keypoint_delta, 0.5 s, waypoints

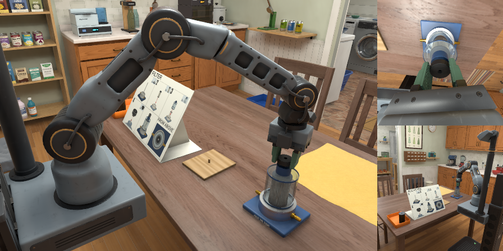R 260 415 633, 0 100 0, 79 0 -61, 38. Base. Camera 1358, 0 45 90, 100 0 0

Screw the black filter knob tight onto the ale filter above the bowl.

R499500501534500481470500522 B500500500
